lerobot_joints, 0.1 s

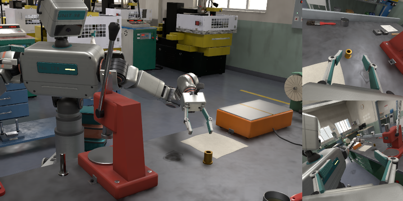R joints 61 24 -13 121 -86 93 -34, 377 -61 1236, -30 95 -10, 94 28 -19, 144. L joints 141 136 -106 124 -136 75 -13, 401 725 976, 79 28 -55, 34 -94 1, 76. Torso joints 220. Camera 1763 729 1493, -95 -15 -28, -16 99 3
{"right_j1.pos": 61.3, "right_j2.pos": 23.7, "right_j3.pos": -12.6, "right_j4.pos": 120.9, "right_j5.pos": -85.8, "right_j6.pos": 92.6, "right_j7.pos": -33.6, "right_grip.pos": 100, "left_j1.pos": 141.4, "left_j2.pos": 135.7, "left_j3.pos": -106.0, "left_j4.pos": 124.4, "left_j5.pos": -135.7, "left_j6.pos": 75.3, "left_j7.pos": -12.7, "left_grip.pos": 53, "t1.pos": 220.1}

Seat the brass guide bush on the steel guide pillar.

{"right_j1.pos": 61.3, "right_j2.pos": 23.7, "right_j3.pos": -12.5, "right_j4.pos": 120.9, "right_j5.pos": -85.7, "right_j6.pos": 92.6, "right_j7.pos": -33.6, "right_grip.pos": 100, "left_j1.pos": 144.0, "left_j2.pos": 133.9, "left_j3.pos": -113.4, "left_j4.pos": 118.8, "left_j5.pos": -138.2, "left_j6.pos": 69.7, "left_j7.pos": -11.4, "left_grip.pos": 53, "t1.pos": 220.0}
